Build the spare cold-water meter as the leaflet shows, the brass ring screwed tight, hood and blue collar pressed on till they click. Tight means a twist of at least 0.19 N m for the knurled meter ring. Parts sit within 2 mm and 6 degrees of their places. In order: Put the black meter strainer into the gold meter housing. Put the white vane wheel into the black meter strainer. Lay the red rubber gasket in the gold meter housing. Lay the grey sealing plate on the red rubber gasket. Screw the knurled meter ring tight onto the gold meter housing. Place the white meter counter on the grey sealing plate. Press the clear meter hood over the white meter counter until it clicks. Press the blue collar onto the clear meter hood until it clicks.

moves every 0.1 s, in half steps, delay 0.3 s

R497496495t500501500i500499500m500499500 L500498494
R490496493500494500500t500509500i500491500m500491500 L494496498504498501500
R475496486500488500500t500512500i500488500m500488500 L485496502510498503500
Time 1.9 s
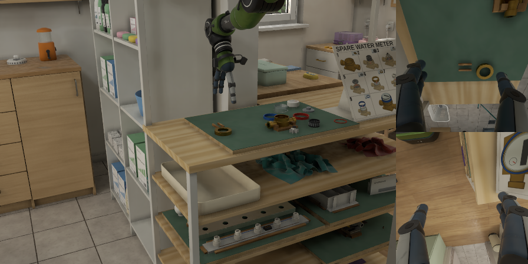C520 R742603633500600500468500595126t500425646i512574647m488574647e704513577 L522592608500600500532500405126t500575645i512426647m488426647e545506549

R450494477500474500500t500511500i500489500m500489500 L469496506517496507500
R428490468501464498500t500510499i500490499m500490499 L455494504522494509500
R405486455501448498500t500511500i500489500m500489500 L445492496526490512500
R387484446500434500500t500511500i500489500m500489500 L439492488530488513500
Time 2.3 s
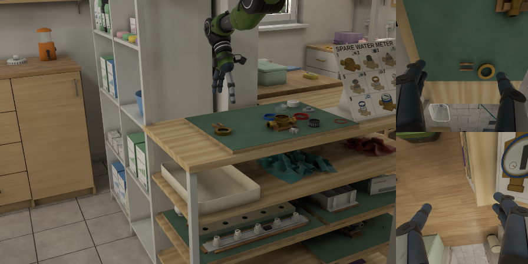C520 R740603633500600500464500593112t500435646i512564647m488564647e703515575 L521591609499600502533502406126t500575645i512426647m488426647e545506548

R376482439500422500500t500512500i500488500m500488500 L438492476532486513500
R372480433500416500500t500511500i500489500m500489500 L440490464532486513500
R370480433500414500500t500511500i500489500m500489500 L444490450531486515500
R368480432500412500500t500511500i500488500m500488500 L448490437529486515500
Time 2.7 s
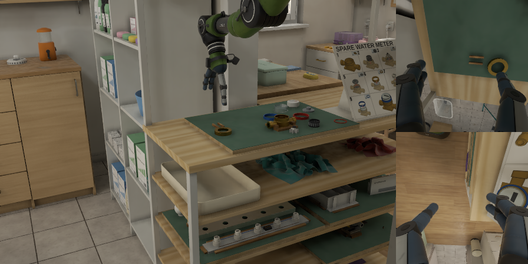C520 R726601626500600500439500579087t500447646i512551647m488551647e692529561 L512591609493598516537517409126t500575645i512426647m488426647e544515540

R367482436500412500500t500512500i500488500m500488500 L455490424527484516500
R368484438500410500500t500512500i500488500m500488500 L462490416523484515500
R367486440500410500500t500505499i500496499m500496499 L470490410521484514500
R366488444499410502500t500515496i500488497m500488497 L479492406518486511500
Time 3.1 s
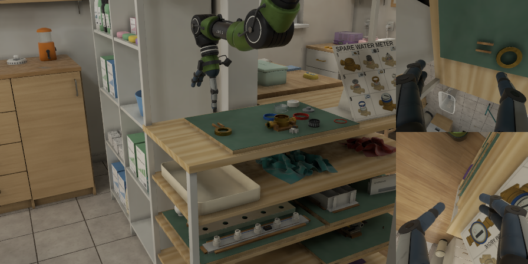C520 R705598616500600500410500543060t500461646i512538647m488538647e680540540 L503589602483594531542535416126t500575645i512426647m488426647e546527525

R365490448499408502500t500505499i500496499m500496499 L486492406516486511500
R362492451499408502500t500514496i500489498m500489498 L493492408512488508500
R360496457500406500500t500496502i500502502m500502502 L498492416510488507500
R357500462499404502500 L502494423508490507500
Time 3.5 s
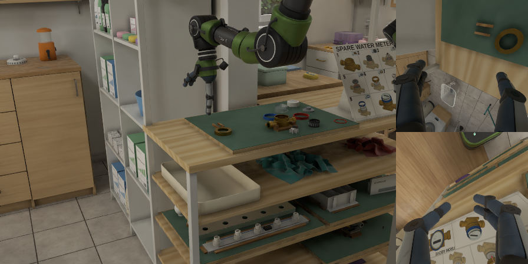C520 R683596607501600500400501494036t500474644i512527645m488527645e675543522 L498588588474588540546548425126t500575645i512426647m488426647e551536509

R355504468499402502500 L503496432507490506500
R352508473499402502500 L504496443505492506500
R349512481499404502500i500501500m500501500 L505496456503494503500
R346514486499404502500 L505498468
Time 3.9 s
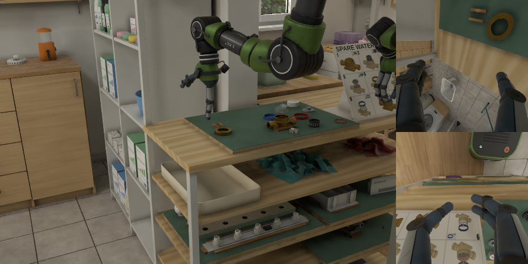C520 R661595600501600500416501445035t500474645i512526647m488526647e677544511 L497587575468584543548554431126t500575645i512426647m488426647e557541496

R342518491499406504500 L503498482502498501500
R340520497499406504500
R344524498499408504500 L501498496
R353524503499408502500
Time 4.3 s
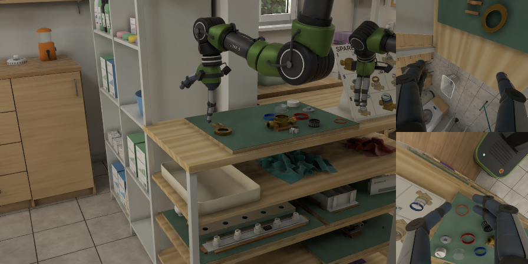C520 R637597597502600500456501410038t500472646i512527647m488527647e678544510 L497586568465583544550556434126t500575645i512426647m488426647e562542489

R374522503499416502500
R396520505501424502500
R428514504501444504500
R460508503501466504500
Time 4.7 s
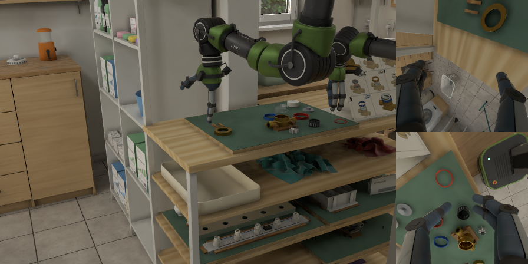C520 R612601597502600500506500400038t500472646i512527647m488527647e673544516 L497586568465583544550556434126t500575645i512426647m488426647e562543488

hold
hold
hold
hold
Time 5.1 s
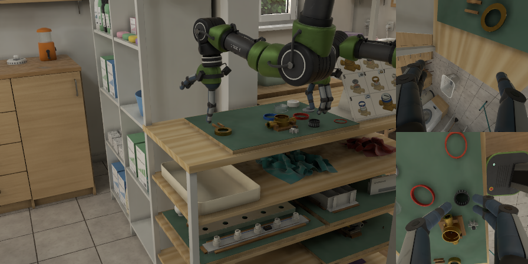C520 R601603598501600500536500407038t500472646i512527647m488527647e669543520 L497586568465583544550556434126t500575645i512426647m488426647e563543488

hold
hold
L502498499
R503498497 L503496497
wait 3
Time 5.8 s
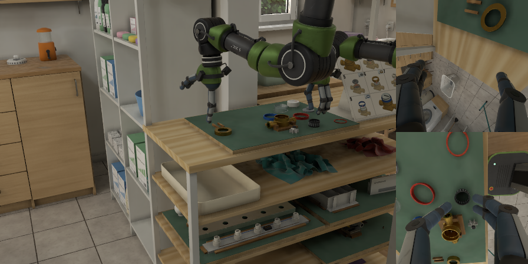C520 R600603598500600500537500407038t500472646i512527647m488527647e669543520 L497586568465583544550556434126t500575645i512426647m488426647e563543488

R502502499
R499514498
R497526497
R495536496
R495536496500500500500
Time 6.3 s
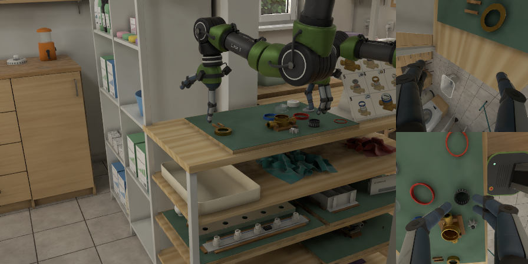C520 R601603598500600500537500407038t500472646i512527647m488527647e669543520 L497586567465583544550556434126t500575645i512426647m488426647e563543488

R499532498
R501524498
R501514498
hold
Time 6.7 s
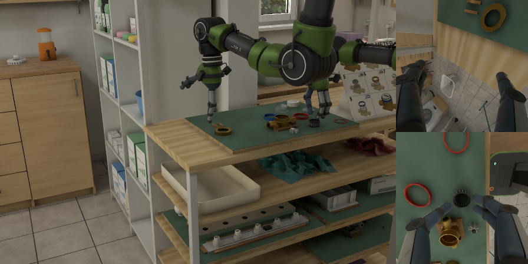C520 R600608597500600500537500407038t500472646i512527647m488527647e668543521 L497586567465583544550556434126t500575645i512426647m488426647e563543488

hold
hold
Rt500504500i500495500m500495500
Rt500512500i500487500m500487500
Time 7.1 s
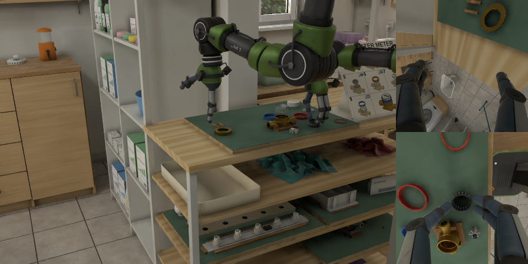C520 R600611597500600500537500407038t500472646i512527647m488527647e668543521 L497586567465583544550556434126t500575645i512426647m488426647e563543488

Rt500510500i500491500m500491500
Rt500504499i500496499m500496499
R502500499t500506498i500494498m500494498
Rt500507498i500493498m500493498
R502500501t500508498i500493498
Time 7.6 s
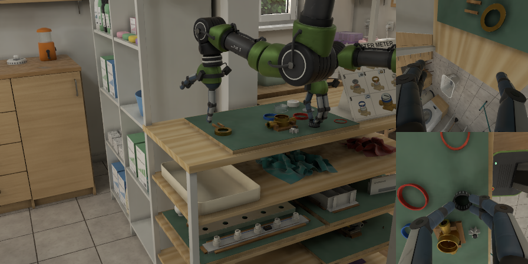C520 R599611597500600500537500407022t500480646i512520647m488519647e668543521 L497586567465583544550556434126t500575645i512426647m488426647e563543488

R502498499t500509498i500492498m500492498
R502494499t500509497
R502490499
R502484499 L502498499
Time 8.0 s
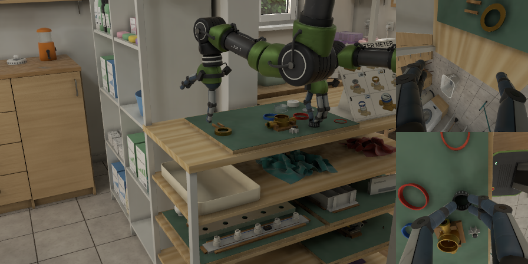C520 R599611597500600500537500407020t500481645i512519647m488519647e668543521 L497586567465583544550556434126t500575645i512426647m488426647e563543488

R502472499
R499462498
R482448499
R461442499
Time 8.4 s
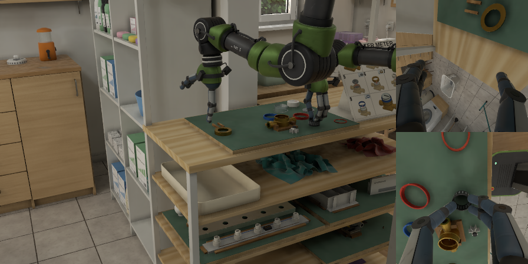C520 R600610597500600500537500407020t500481645i512519647m488518647e668543521 L497586567465583544550556434126t500575645i512426647m488426647e563543488

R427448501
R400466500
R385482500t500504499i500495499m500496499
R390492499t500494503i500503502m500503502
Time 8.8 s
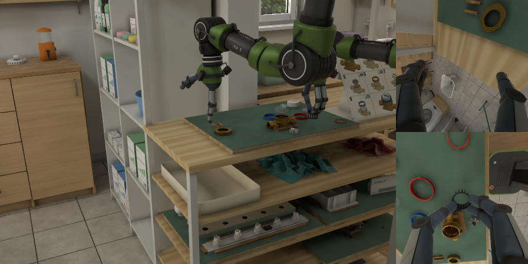C520 R596602597500600500536500407014t500485644i512516646m488515646e667543522 L498586567465583544550556434126t500575645i512426647m488426647e563543488

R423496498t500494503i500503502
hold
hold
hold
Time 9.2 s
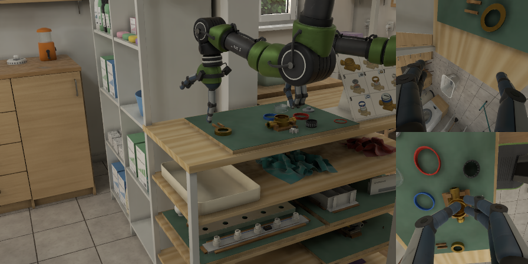C520 R579599598501600500537500407007t500488644i512512646m488512646e656540529 L497586567465583544550556434126t500575645i512426647m488426647e563543488

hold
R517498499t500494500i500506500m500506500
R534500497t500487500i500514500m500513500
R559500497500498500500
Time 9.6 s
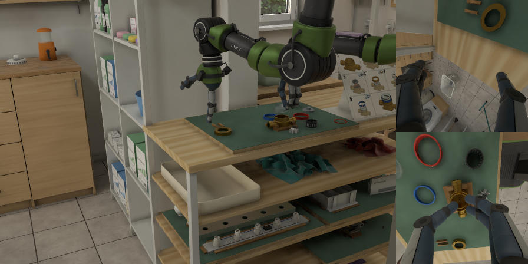C520 R575599597500600500537500407012t500484645i512514647m488514647e652539530 L497586567465583544550556434126t500575645i512426647m488426647e563543488

R579500494i500509500
R593506494
R596514493500498500500
R579526494
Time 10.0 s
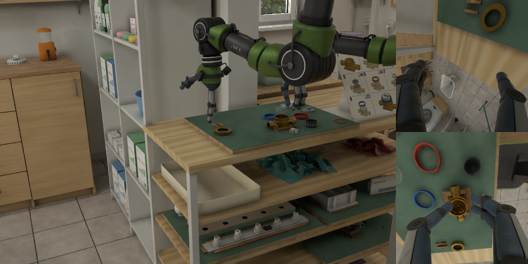C520 R581599597500600500537500407035t500473645i512525647m488525647e655540529 L497586567465583544550556434126t500575645i512426647m488426647e563543488

R557534498500498500500
R530530498
R515518500500498500500
hold
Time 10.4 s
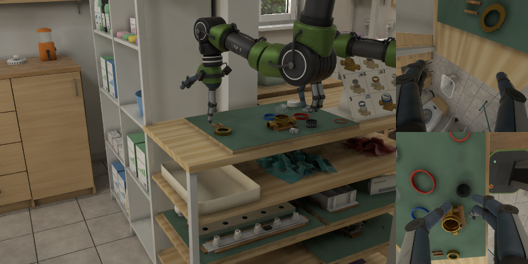C520 R595602596500600500538500407039t500471645i512528647m488527647e665543523 L498586567465583544550556434126t500575645i512426647m488426647e563543488

hold
hold
hold
R501510498
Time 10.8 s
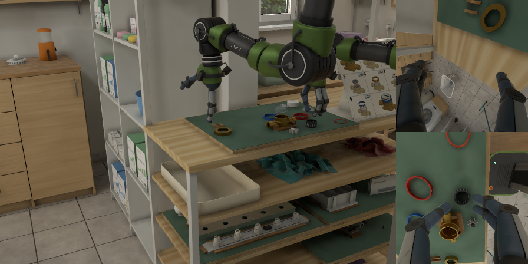C520 R597605597500600500539500408039t500471645i512528647m488527647e667543521 L497586567465583544550556434126t500575645i512426647m488426647e563543488

R501522498
R501532498
R501532498
R501528498
R501520498
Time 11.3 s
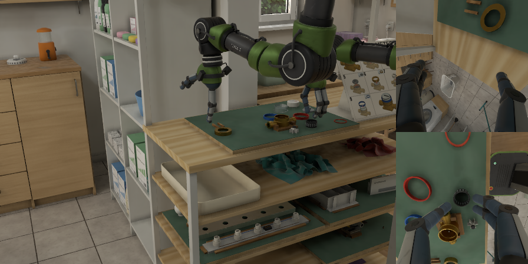C520 R597607597500600500539500408039t500471645i512528647m488527647e667543521 L497586567465583544550556434126t500575645i512426647m488426647e563543488

R502512499
R502506499
hold
hold
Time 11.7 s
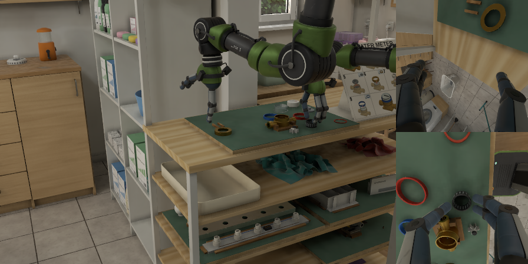C520 R597611596500600500539500408039t500471645i512528647m488527647e666543522 L497586567465583544550556434126t500575645i512426647m488426647e563543488

hold
Rt500504500i500495500m500495500
Rt500511500i500487500m500487500
Rt500511500m500488500
Rt500501500i500499499m500499499
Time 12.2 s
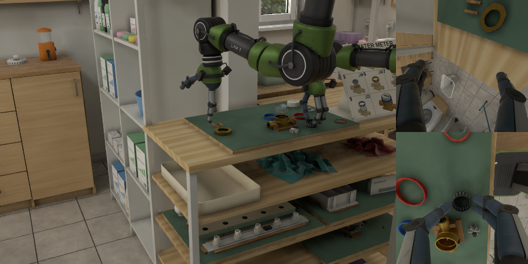C520 R597612597500600500539500408038t500471645i512527647m488527647e666543522 L497586567465583544550556434126t500575645i512426647m488426647e563543488

Rt500501498i500500498m500498497
Rt500501498i500500498m500498498
Rt500506499i500496499m500495499
hold
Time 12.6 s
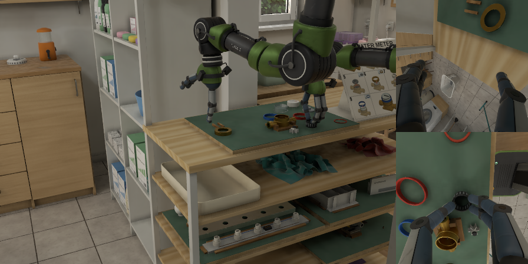C520 R597611596500600500539500408025t500478646i512520647m488520647e666543522 L497586567465583544550556434126t500575645i512426647m488426647e563543488

R501498498
R502498499
R502496499t500502499i500497499m500496499
R502490499t500503499i500496499m500496499
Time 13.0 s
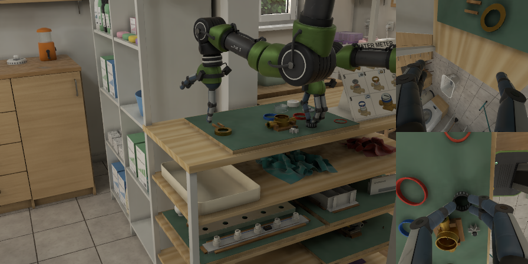C520 R597612597500600500539500408021t500481644i512519646m488519646e666543522 L497586567465583544550556434126t500575645i512426647m488426647e563543488

R501484498t500504499m500495499
R501472498t500505498i500495499m500495498
R499462498t500506498
R486450498m500495498
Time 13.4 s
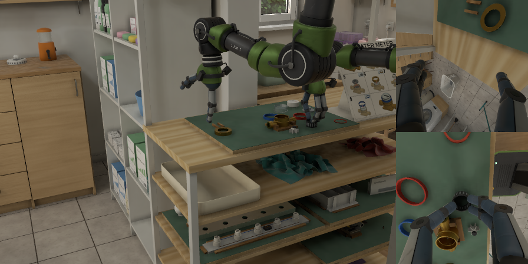C520 R597611597500600500539500408020t500481645i512518646m488518646e667543522 L497586567465583544550556434126t500575645i512426647m488426647e563543488

R468442501
R437450502
R409462505
R396480505
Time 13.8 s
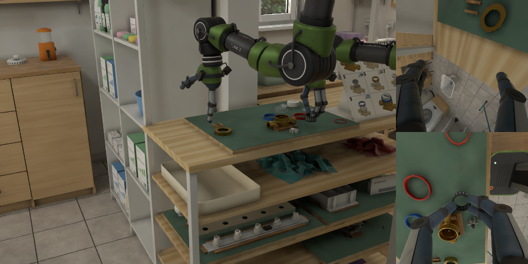C520 R596605596500600500539500408020t500481645i512518646m488518646e667543522 L497586567465583544550556434126t500575645i512426647m488426647e563543488

R397490503
R414498502
R431502501
R458502500
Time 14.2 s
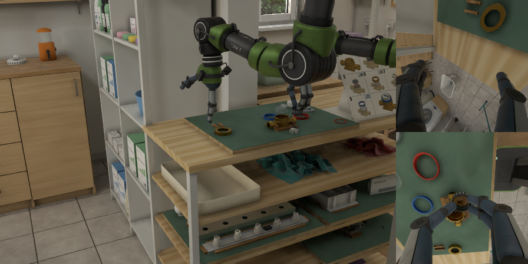C520 R582599597500600500539500408020t500481645i512518646m488518646e659541527 L497586567465583544550556434126t500575645i512426647m488426647e563543488

R480500498
hold
hold
hold
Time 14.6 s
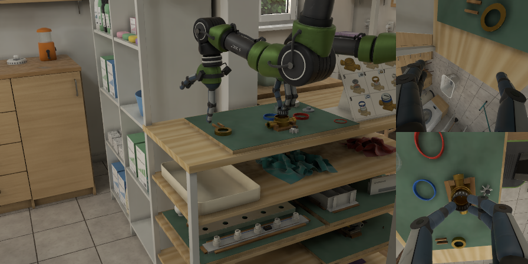C520 R571600598500600500539500408020t500481645i512518646m488518646e649538532 L497586567465583544550556434126t500575645i512426647m488426647e563543488

R502502499
R502506499
R502512499
R502516499
R502520499
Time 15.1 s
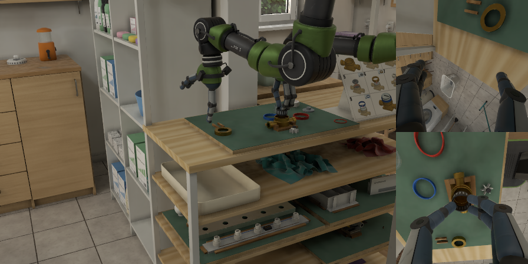C520 R571600598500600500539500408020t500481645i512518646m488518646e649538532 L497586567465583544550556434126t500575645i512426647m488426647e563543488

R502520499
R502520499
R502520499
R502514499
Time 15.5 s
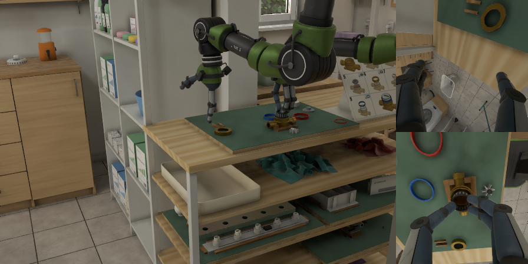C520 R571603598500600500539500408020t500481645i512518646m488518646e648538532 L497586567465583544550556434126t500575645i512426647m488426647e563543488

hold
hold
hold
hold
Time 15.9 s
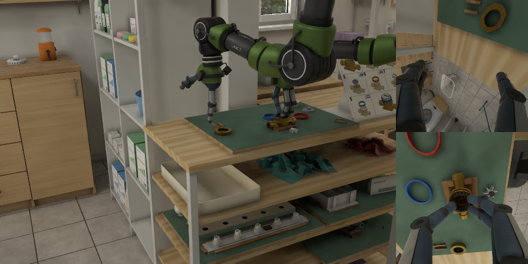C520 R571606598500600500539500408020t500481645i512518646m488518646e648537532 L497586567465583544550556434126t500575645i512426647m488426647e563543488

Rt500505499i500496499m500496499
Rt500501500i500500499m500499500
Rt500496500i500505500m500504500
Rt500494501i500506501m500506501
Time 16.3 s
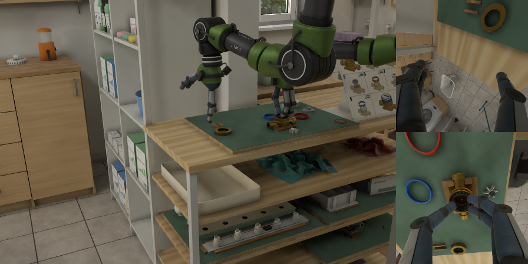C520 R571606598500600500539500408020t500481645i512518646m488518646e648537532 L497586567465583544550556434126t500575645i512426647m488426647e563543488

Ri500506501
hold
Ri500501500
hold
